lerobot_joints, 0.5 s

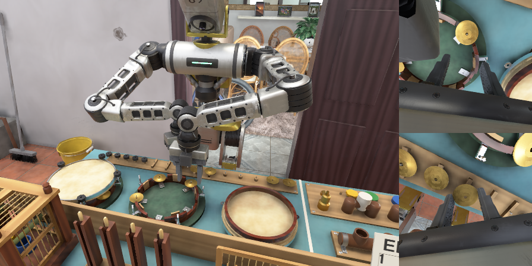R joints 60 25 -92 126 -121 94 -120, 257 -43 848, 0 0 -100, 64 -77 0, 43. L joints 89 19 -106 100 -94 74 82, 400 32 888, 1 0 -100, -1 100 0, 54. Torso joints 432. Base. Camera 998 214 1398, -85 -21 -48, -25 97 0
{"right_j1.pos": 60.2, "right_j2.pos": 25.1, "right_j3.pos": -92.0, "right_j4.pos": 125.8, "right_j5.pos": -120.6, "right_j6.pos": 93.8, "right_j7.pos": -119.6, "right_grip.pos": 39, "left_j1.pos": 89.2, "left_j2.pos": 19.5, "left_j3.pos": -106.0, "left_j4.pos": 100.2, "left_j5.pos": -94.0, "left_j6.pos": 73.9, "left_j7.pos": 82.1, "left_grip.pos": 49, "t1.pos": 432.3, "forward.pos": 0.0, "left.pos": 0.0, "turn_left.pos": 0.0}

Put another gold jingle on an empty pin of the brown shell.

{"right_j1.pos": 66.2, "right_j2.pos": 31.3, "right_j3.pos": -83.2, "right_j4.pos": 118.6, "right_j5.pos": -110.4, "right_j6.pos": 94.2, "right_j7.pos": -126.3, "right_grip.pos": 30, "left_j1.pos": 93.0, "left_j2.pos": 43.4, "left_j3.pos": -112.5, "left_j4.pos": 122.0, "left_j5.pos": -99.4, "left_j6.pos": 71.5, "left_j7.pos": 66.7, "left_grip.pos": 49, "t1.pos": 432.2, "forward.pos": -0.1, "left.pos": 0.0, "turn_left.pos": 0.0}
